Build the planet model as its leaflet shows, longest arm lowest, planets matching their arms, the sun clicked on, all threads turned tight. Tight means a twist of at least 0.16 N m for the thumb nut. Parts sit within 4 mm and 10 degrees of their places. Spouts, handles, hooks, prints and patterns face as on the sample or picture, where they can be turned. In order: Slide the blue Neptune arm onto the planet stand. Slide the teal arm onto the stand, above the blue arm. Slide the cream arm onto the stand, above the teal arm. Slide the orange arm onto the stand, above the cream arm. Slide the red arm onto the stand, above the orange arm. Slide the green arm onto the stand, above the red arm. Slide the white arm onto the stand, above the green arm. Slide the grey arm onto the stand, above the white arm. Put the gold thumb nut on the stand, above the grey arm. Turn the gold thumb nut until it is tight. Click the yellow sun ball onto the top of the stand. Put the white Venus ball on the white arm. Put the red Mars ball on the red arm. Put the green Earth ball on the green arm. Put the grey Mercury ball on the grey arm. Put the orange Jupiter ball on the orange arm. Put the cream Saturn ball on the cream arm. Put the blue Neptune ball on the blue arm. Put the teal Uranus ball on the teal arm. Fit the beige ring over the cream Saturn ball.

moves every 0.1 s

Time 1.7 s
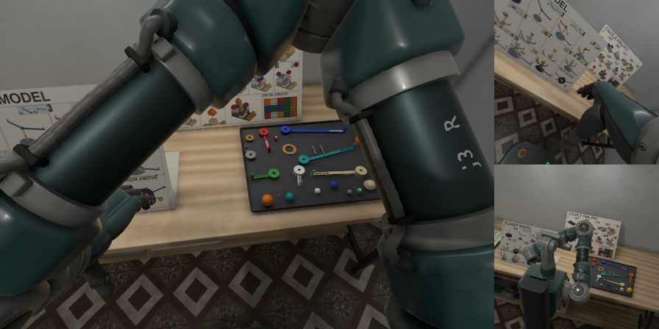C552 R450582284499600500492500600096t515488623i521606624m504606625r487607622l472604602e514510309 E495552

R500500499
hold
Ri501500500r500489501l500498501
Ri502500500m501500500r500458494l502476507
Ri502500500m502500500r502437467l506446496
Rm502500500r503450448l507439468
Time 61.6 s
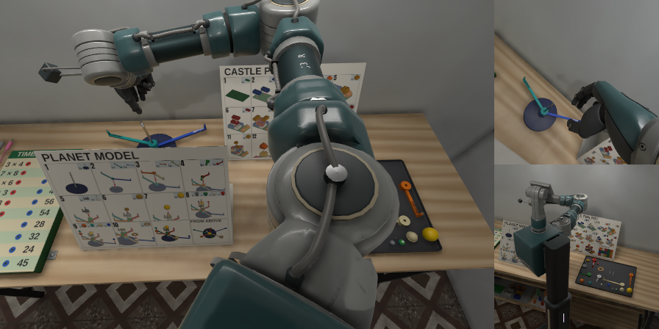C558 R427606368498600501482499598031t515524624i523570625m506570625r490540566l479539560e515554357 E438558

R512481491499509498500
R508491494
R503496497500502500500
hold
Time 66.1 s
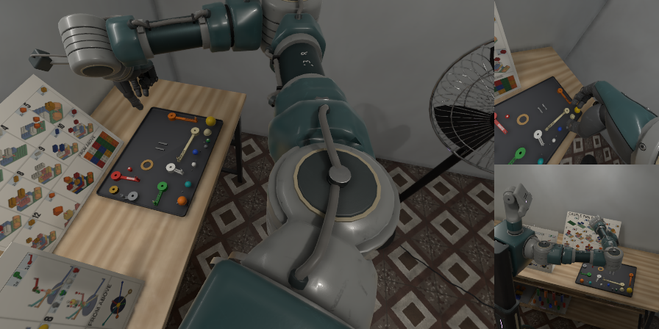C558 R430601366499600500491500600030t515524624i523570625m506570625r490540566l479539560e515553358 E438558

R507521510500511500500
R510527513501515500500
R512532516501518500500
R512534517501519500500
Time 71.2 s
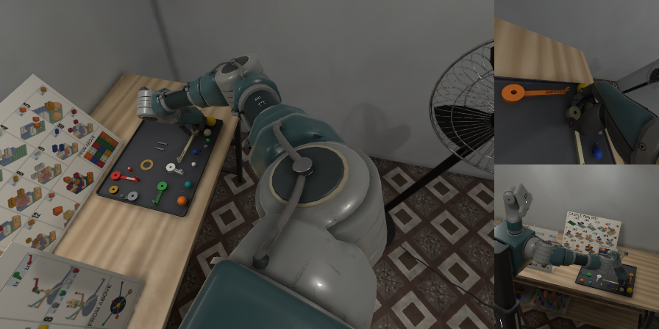C558 R447666395500600500578500562022t515528624i524565625m507566625r490540560l479540554e496580350 E438558

hold
R500497499t502519494r500501498l500501498
R500490498e500493502
R498480496500498500500
R494467489500494500500r499501499l500501499
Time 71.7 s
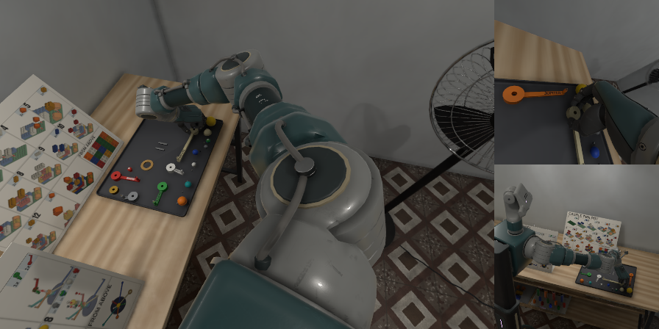C558 R447663395500600500578500563022t515528624i524565625m507566625r490541558l479541552e497578351 E438558

R490458483500490500500
R486455478500485500500
R484457476499482500500r500501499
R483462477499480500500
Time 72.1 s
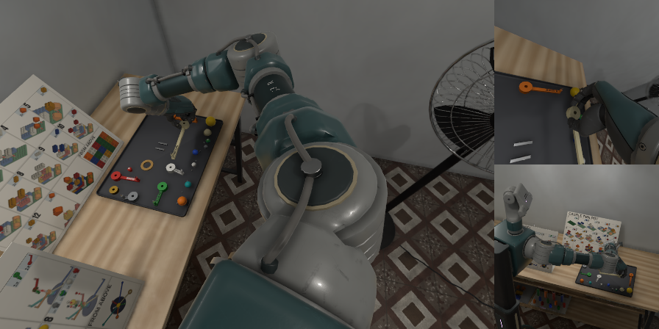C558 R442647388500600500565500576022t515528624i524565625m507566625r490541557l478542551e503570354 E438558

R485467479500480500500e508483505
R487471480500480500500
R488474481500480500500
R488475483499479500500
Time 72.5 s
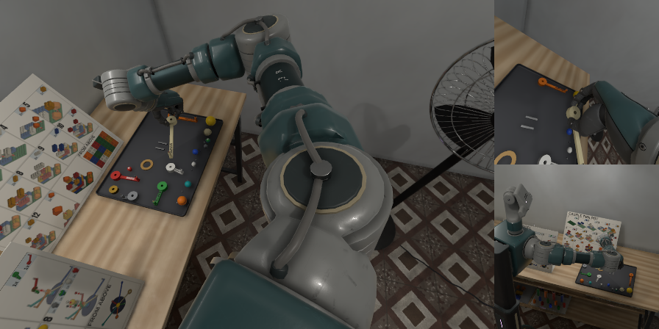C558 R436634380500600500541500591022t515528624i524565625m507566625r490542556l478542551e507564356 E438558

R489478484499479500500
R489479485500480500500
R490481485500480500500
R490481485500480500500
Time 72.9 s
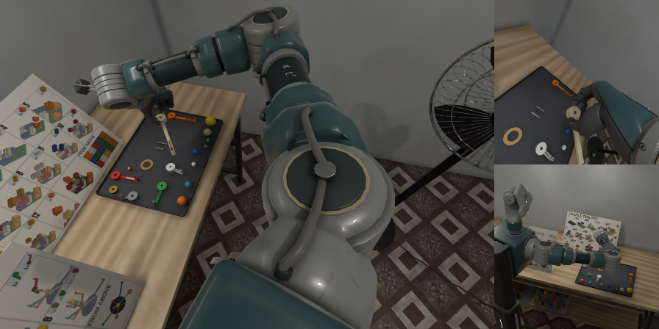C558 R432626374500600501514499599022t515528624i524565625m507566625r490542556l478542551e510561357 E438558

R491481485499479500500
R492483486500479500500
R492483487500479500500
R492485488500480500500e511490501
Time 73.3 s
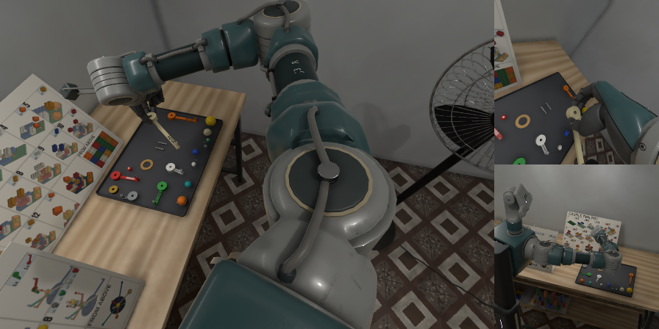C558 R428619369500600501485499599022t515528624i524565625m507566625r490542556l478542551e514559357 E438558

R492485488499480500500
R492486488499480500500
R493487488499480500500
R493488488500480501500
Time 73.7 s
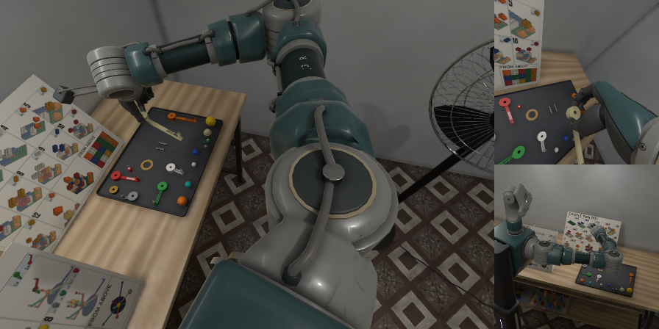C558 R425614365501600500458500591022t515528624i524565625m507566625r490542556l478542551e518556357 E438558

R493489489500481501500
R495494491500485500500
R497498494500490500500
R499501496500495500500
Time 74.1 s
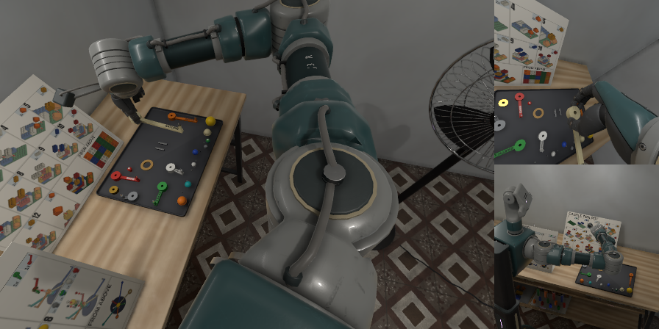C558 R422612362500600500440500580022t515528624i524565625m507566625r490542556l478542551e520555357 E438558

hold
hold
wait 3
B500499504
B500497511
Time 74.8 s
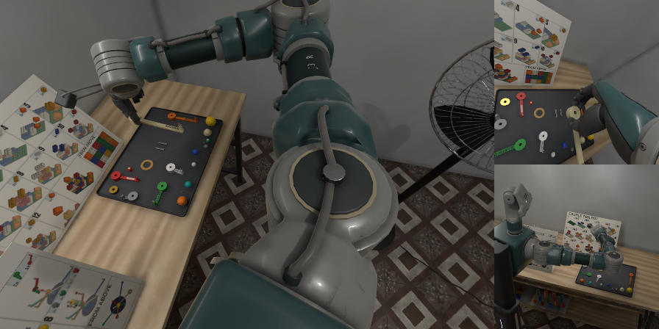C558 R422612362500600500439500579022t515528624i524565625m507566625r490542556l478542551e520555357 E438558

B501495521
B501492530
Rt503519494m499490497r500501499 B501490538
B501488546
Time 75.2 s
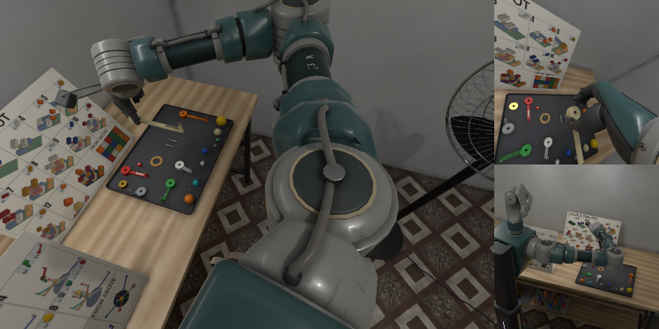C558 R422612362500600500439500579022t515528624i524565625m506566625r490542556l478542551e520555357 E438558

B502487553
B503485560
B503483567
B503481573
